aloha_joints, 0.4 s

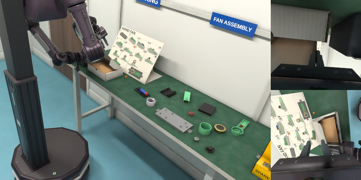R joints 12 20 -69 112 64 -76 -71, 421 -27 225, 55 3 -83, -82 22 -53, 34. L joints 0 14 -71 64 67 -1 40, 442 97 99, 98 2 -18, -3 100 -2, 2. Torso joints 891. Base. Camera -482 -1191 829, 62 58 -53, 72 -69 9
[0.008, 0.253, -1.238, 1.115, 1.170, -0.014, 0.703, 0.02, 0.211, 0.350, -1.208, 1.946, 1.125, -1.326, -1.248, 0.31, 0.891, 0.000, 0.000, 0.000]

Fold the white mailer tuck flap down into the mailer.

[0.007, 0.250, -1.238, 1.111, 1.174, -0.009, 0.707, 0.00, 0.223, 0.280, -1.103, 1.861, 0.931, -1.442, -1.361, 0.31, 0.891, 0.000, 0.000, 0.000]
